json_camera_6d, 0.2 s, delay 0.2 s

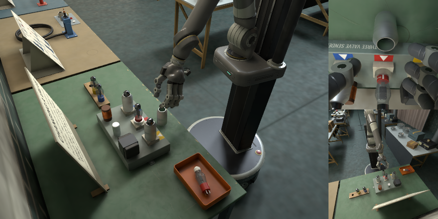R -8 -49 1147, -35 83 45, 53 56 -63, 65, tips 0 -45 176, 30 43 178, 0 43 178, -30 43 178. Base. Camera 880, 1 -74 -67
{"arm": {"position": [-0.008, -0.049, 1.147], "rotation": [0.771, -0.020, 0.637, 0.535, 0.563, -0.630], "gripper": 0.065, "thumb": [0.000, -0.045, 0.176], "index": [0.030, 0.043, 0.178], "middle": [0.000, 0.043, 0.178], "ring": [-0.030, 0.043, 0.178]}, "base": [0.000, 0.000, 0.000]}

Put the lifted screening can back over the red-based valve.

{"arm": {"position": [0.026, -0.053, 1.170], "rotation": [0.733, 0.047, 0.678, 0.541, 0.563, -0.624], "gripper": 0.066, "thumb": [0.000, -0.046, 0.176], "index": [0.030, 0.044, 0.178], "middle": [0.000, 0.043, 0.178], "ring": [-0.030, 0.044, 0.178]}, "base": [0.000, 0.000, 0.000]}
